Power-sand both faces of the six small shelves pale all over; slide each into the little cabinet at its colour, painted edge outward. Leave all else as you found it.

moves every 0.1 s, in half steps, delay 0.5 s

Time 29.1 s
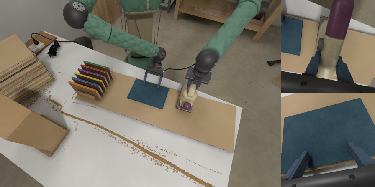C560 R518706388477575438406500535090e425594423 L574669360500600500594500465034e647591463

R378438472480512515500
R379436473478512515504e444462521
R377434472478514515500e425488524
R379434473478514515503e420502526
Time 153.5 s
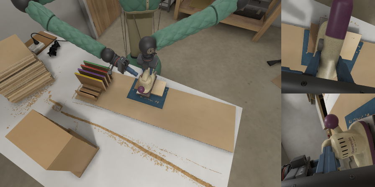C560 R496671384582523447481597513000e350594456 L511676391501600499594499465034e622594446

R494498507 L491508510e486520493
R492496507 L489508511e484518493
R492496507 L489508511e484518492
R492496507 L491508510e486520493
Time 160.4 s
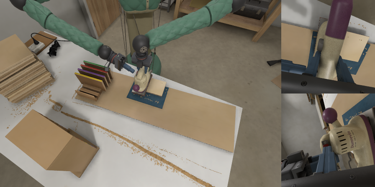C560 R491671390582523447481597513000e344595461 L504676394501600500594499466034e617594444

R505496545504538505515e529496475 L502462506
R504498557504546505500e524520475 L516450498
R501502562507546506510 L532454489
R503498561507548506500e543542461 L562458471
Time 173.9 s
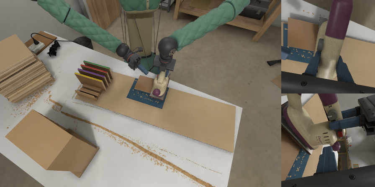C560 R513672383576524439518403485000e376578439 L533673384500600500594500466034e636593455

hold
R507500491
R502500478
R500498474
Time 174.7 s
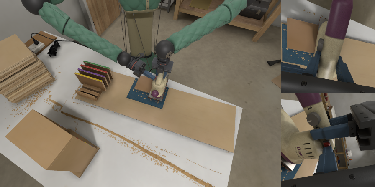C560 R522671376582522448519403488000e377588438 L532676384500600500594499467034e635595454

R480494508
hold
hold
hold
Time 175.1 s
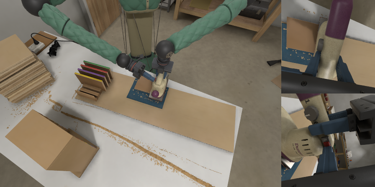C560 R520671373582522448519403488000e374589439 L532676384501600499594499467035e635595454

R503496503
hold
hold
hold
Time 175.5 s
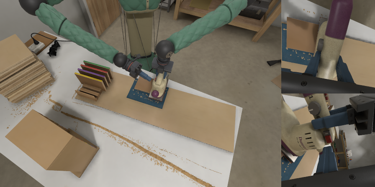C560 R516671374582522448519403488000e372589440 L532676384501600499594499467035e635595454

hold
hold
hold
hold
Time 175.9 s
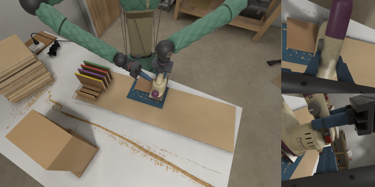C560 R516671374582523447519403488000e372589440 L532676384501600499594499467035e635595454

hold
hold
hold
hold
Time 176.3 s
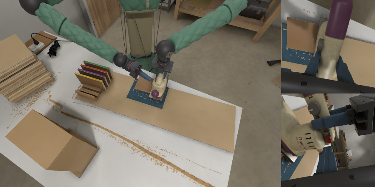C560 R516671374582523447519403488000e372589440 L532676384501600499594499467034e635595454

hold
hold
hold
hold
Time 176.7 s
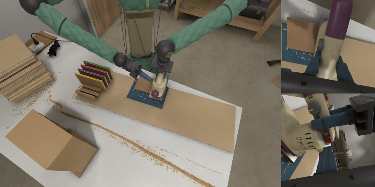C560 R516671374582523447519403488000e372589440 L532676384501600499594499467034e635595454

hold
hold
hold
hold
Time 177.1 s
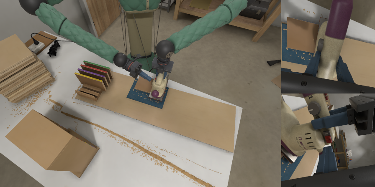C560 R516671374582523447519403488000e372589440 L532676384501600499594499467034e635595454

hold
hold
hold
hold
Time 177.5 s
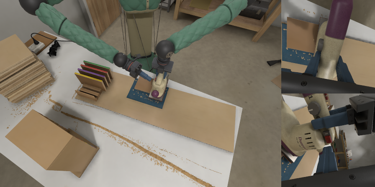C560 R516671374582523447519403488000e372589440 L532676384501600499594499467034e635595454

hold
R505498502
hold
hold
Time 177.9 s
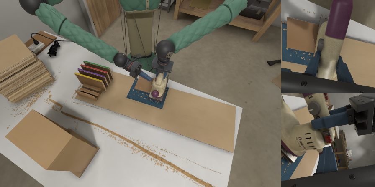C560 R516671374582523447519403488000e372589440 L532676384500600499594499467034e635595454

hold
hold
hold
hold
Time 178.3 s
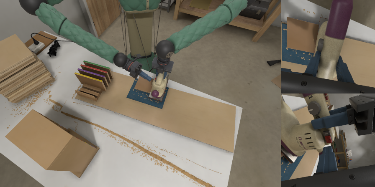C560 R517671374582523447519403488000e372589440 L532676384500600499594499467034e635595454

R500496504 L500508506
R496496506 L498508505
R492496507 L494508507
R491496506 L491508510
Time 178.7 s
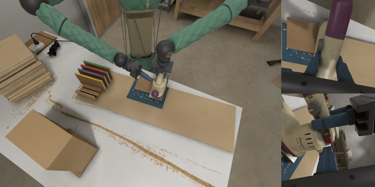C560 R517671374582523447519403488000e372589440 L532676384500600499594499467034e635595454

R490496506 L489508511
R490498506 L487508512
R490498508 L489508511
R492496507 L491508510
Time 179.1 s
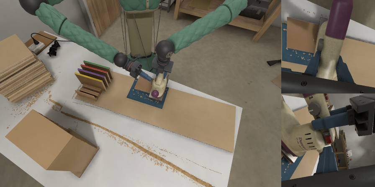C560 R516671375582523447519403488000e371589441 L532676384501600499594499467034e634595454

R494496507 L489508511
R494496507 L489508511
R491498506 L490508508
R490496506 L489508509
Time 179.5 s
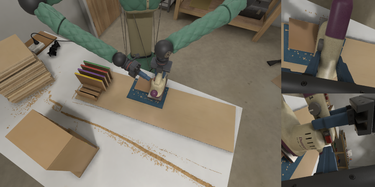C560 R514671375582523447519403488000e369589442 L530676385501600499594499466034e633595453

R490496506 L487508512
R491496506 L487508512
R491498506 L487508512
R492498507 L487510512
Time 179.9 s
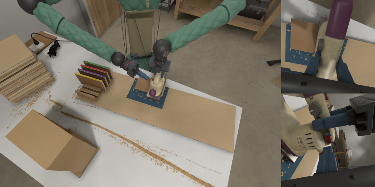C560 R512671376582523447519403488000e367589443 L528676385501600499594499467034e632595452

R492496507 L491508510
R492496507 L489508511
R492496507 L489508511
R491496506 L491508510
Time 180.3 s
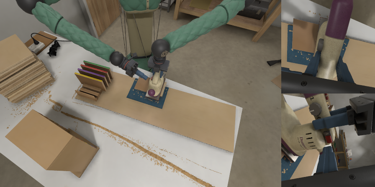C560 R510671377582523447519403488000e365590444 L526676386501600499594499467034e631595452

R491496506 L489508511
R492498507 L487508512e483514490
R492498507 L490508508e485514491
R491496506 L491508510e484516492
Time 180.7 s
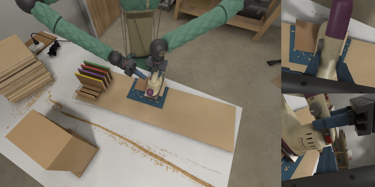C560 R508671378582523447519403488000e363590446 L524676387501600499594499467034e630595451

R491496506e498508501 L489508511e485516489
R491496506 L487508512e483516490
R491496506 L487508512e483516490
R492496507 L489508511e483518490
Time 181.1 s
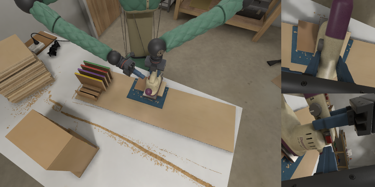C560 R506671379582523447519403488000e361590447 L522676387501600499594499467034e629595450

R494496507 L489508511e484518492
R494496507 L489510511e485516491
R492498507 L491508510e485516491
R492498507 L489510511e484516492
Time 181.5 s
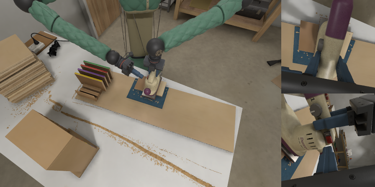C560 R504671380582523447519403488000e359590448 L520676388501600499594499466034e628595449

R492498507 L489508511e485516491
R493496505 L489510511e483518490
R491496506 L491510510e484518492
R492496507 L491508510e486518493
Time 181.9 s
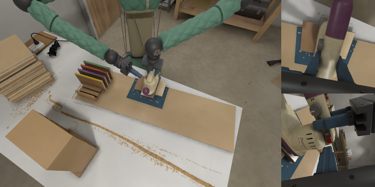C560 R502671380582523447519403488000e357590450 L518676389501600499594499467034e626595449

R494496507 L489508511e484518492
R494496507 L489510511e484518492
R492498507 L491510510e485516491
R492496507 L491508510e486516493
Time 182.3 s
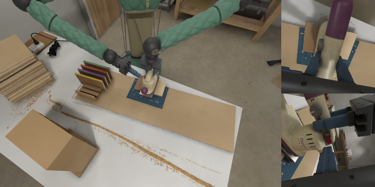C560 R500671381582523447519403488000e355591451 L516676389501600499594499466034e625595448

R493498505 L489508511e483518490
R491496506 L491510510e484518492
R492496507 L491508510e486518493
R494496507 L489510511e485516491
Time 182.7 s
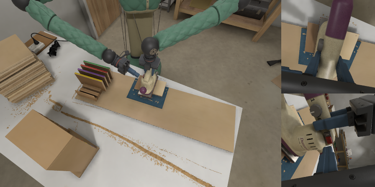C560 R498671382582523447519403488000e354591452 L514676390501600499594499466034e624595447

R494496507 L491510510e484516492
R494496507 L493510509e486516493
R494498507 L493508509e486518493
R492498507 L491510510e484518492
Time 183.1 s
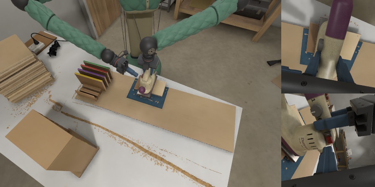C560 R496671383582523447519403488000e352591454 L513676391501600499594499467034e623595447

R491496506 L493508509e484516492
R491496506 L489508511e486516493
R494496507 L489508511e484518492
R494496507 L489510511e483518490
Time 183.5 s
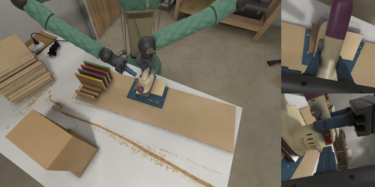C560 R494671384582523447519403488000e350592456 L510676392501600499594499466034e621595446

R494496507 L491508510e486518493
R492496507 L491508510e484518492
R492496507 L489510511e484518492
R491496506 L491508510e486516493
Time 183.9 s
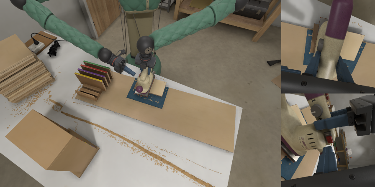C560 R492671385582523447519403488000e348592457 L509676392501600499594499467034e620595446

R494498507 L491508510e486518493
R496498506 L491510510e484522493
L493510509e486518493
L495508509e487518494
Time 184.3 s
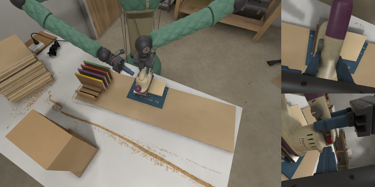C560 R490671386582523447519403488000e346592459 L506676393501600499594499466034e619595445

R503496503 Le489516494
hold
hold
hold
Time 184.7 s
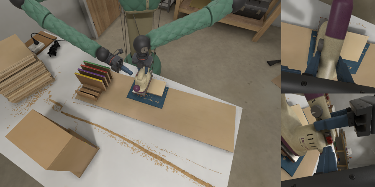C560 R488671386582523447519403488000e345593461 L504676394501600499594499466034e617595444

hold
hold
hold
hold
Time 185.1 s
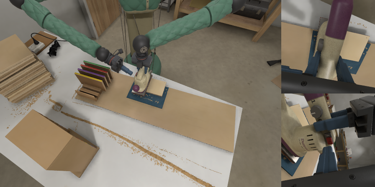C560 R488671386582523447519403488000e345593461 L504676394501600499594499466034e617595444

hold
hold
hold
hold
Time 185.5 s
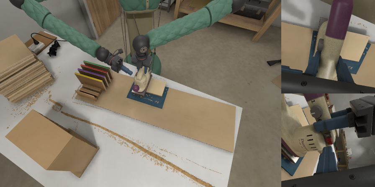C560 R488671386582523447519403488000e345593461 L504676394501600499594499466034e617595444

hold
hold
hold
hold
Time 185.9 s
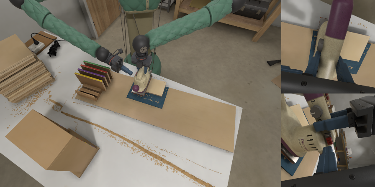C560 R488671386582523447519403488000e345593461 L504676394501600499594499466034e617595444

hold
hold
hold
hold
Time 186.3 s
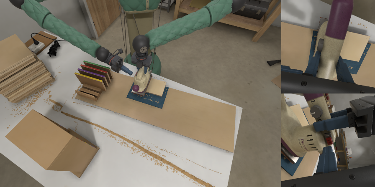C560 R488671386582523447519403488000e345593461 L504676394501600499594499466034e617595444

hold
hold
R503496503
R509496501
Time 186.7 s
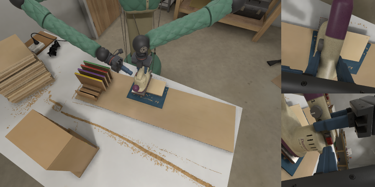C560 R488671386582523447519403488000e345593461 L504676394501600499594499466034e617595444

R514496498
R520496496
R524498495
R526498494
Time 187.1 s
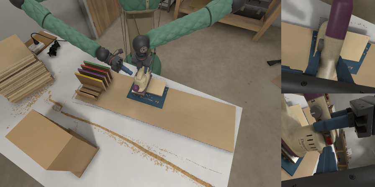C560 R488671386582523447519403488000e345593461 L504676394501600499594499466034e617595444

R524496495
R516494498
R514494503
R514494514
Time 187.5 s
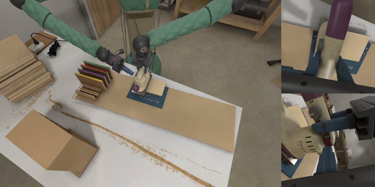C560 R491671385582523448519403488000e348592458 L504676394500600499594499466034e617595444

R519494525e508514493
R517494521e503526497
R510496513e496530502
R492496516e486526512
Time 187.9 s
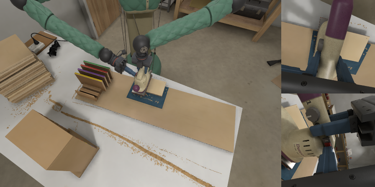C560 R493671384582523447519403488000e350591456 L504676394501600499595499467034e617595444

R474496521e470528527
R476498514e476526521
hold
hold
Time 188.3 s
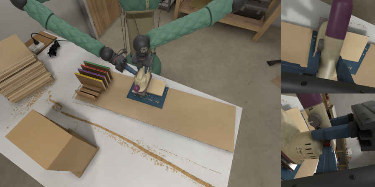C560 R494671387582523447519403488000e349592456 L504676394501600499595499467034e618595444

hold
R505496511500506500510 L500502506
R502496521501514502500 L500494506
R503494535503526503500 L500480506
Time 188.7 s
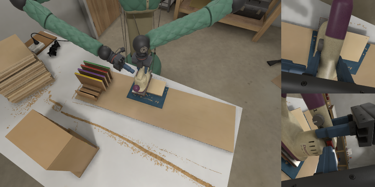C560 R490671390582523447519403488000e345595461 L504676394501600499594499467034e617595444

R504496548506538504509 L502464506
R504498557507546506500 L516450498
R502500559505548507509 L534450488
R506504558505548507500e572498443 L560466473
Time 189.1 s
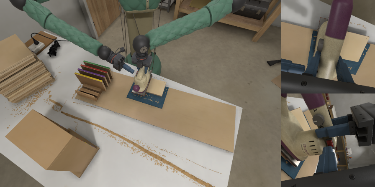C560 R490671390581523446519403487004e345594461 L504676394501600500594499467034e617594444

R514508557507548506512 L585478459
R537514548506548504500 L605486449
R560520536505546502512 L609488449e542502524
R584526531503546501500 L613488448e543502526
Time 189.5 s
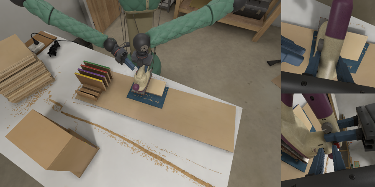C560 R490671398565527429517404479019e353584454 L505672394500600501594500466034e619593445

R599530525503544501513 L609486449e535504523
R607532524503544501500 L609486449e532506521
R609532523502544499513 L607486450499502498500e526512517
R607530524502544499500 L607486450e521508515
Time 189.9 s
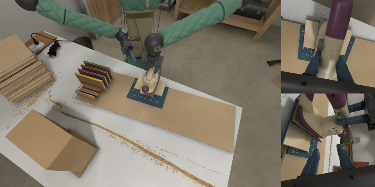C560 R495673410533533411511406469050e377589437 L524669385500600500594500466034e631592452

R600534524502542499509e659588492 L599490456e514512514
R579526520502532499500e656502491 L575486466500500500500e507510501
R560514515500524500500e654428492 L550482475e500506496
R546510512500522500503e634422500 L534486484e494508496
